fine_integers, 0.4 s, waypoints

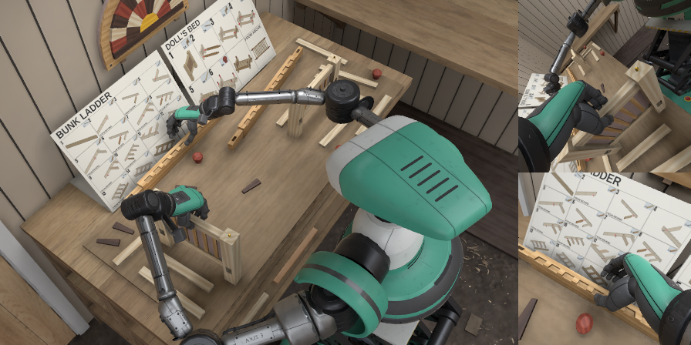R 746 -44 88, 11 36 -93, 98 14 17, 38, tips 15 20 124, 21 73 126, 4 74 125, -12 74 122, -28 76 109. L 453 210 224, 0 -5 -100, 18 98 -4, 12, tips 17 -33 124, 21 -61 126, 3 -57 125, -12 -54 122, -28 -54 109. Base. Camera -42 623 1320, 34 -47 -82, -81 -58 0
74596,-4403,8795,-18981,-22485,-5326,3798,1494,2047,12428,2088,7319,12554,443,7372,12515,-1248,7408,12151,-2765,7611,10931,45303,20958,22443,2772,31248,-705,1159,1688,-3264,12362,2136,-6130,12621,311,-5716,12537,-1226,-5368,12164,-2788,-5376,10911,0,0,0

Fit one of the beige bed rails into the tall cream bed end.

74376,-4290,5238,-18860,-22562,-5432,3776,1486,2072,12426,2085,7325,12551,440,7451,12521,-1250,7392,12149,-2770,7618,10947,45282,20941,22592,2770,31237,-697,0,1667,-6558,10803,2046,-4589,12072,476,-4707,12092,-1154,-4741,11935,-2778,-5418,10912,8,-4,-1
